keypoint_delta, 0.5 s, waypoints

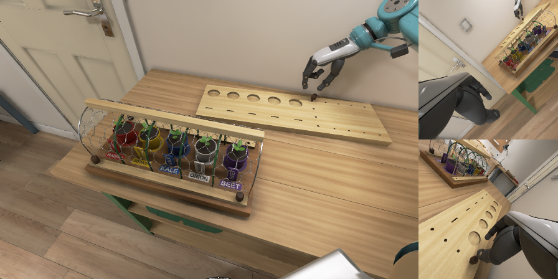R 324 317 483, -1 100 0, -98 -1 19, 16, tips 15 25 124, 15 68 125, 7 44 74. L -468 162 92, 0 100 0, -34 0 -94, 15, tips 15 -25 124, 15 -68 125, 6 -43 74. Base. Head -20 50. Camera 400, 0 77 64, 100 0 0

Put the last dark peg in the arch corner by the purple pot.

R523503504506501500497501502t500500500i500500500m500500500 L499501499499499496502499505t500500500i500500500m500499500 B500500500 E501500
